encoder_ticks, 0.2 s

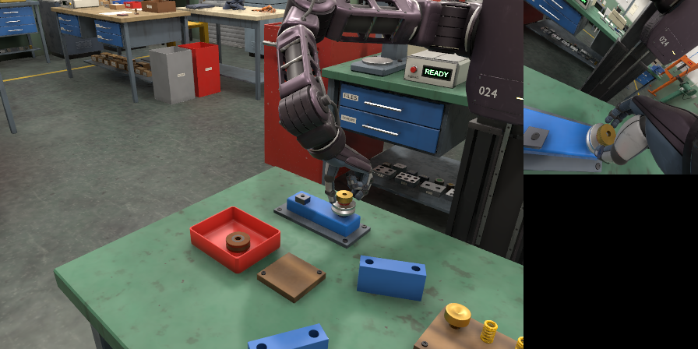R joints 100 32 -123 88 -44 80 57, 418 -120 899, 0 1 -100, -95 31 0, 37, tips 13 15 104, 20 64 106, 6 64 105, -8 34 55, -18 33 49. Torso joints 648. Base. Camera 967 306 1284, -57 -69 -45, -77 64 -1
3187,2407,647,3048,1547,2956,2701,37,13,15,104,20,64,106,6,64,105,-8,34,55,-18,33,49,648,0,0,2048

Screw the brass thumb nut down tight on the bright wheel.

3285,2255,475,3043,1578,2976,2399,36,13,14,104,20,64,106,6,64,105,-8,34,55,-17,32,49,646,0,0,2048
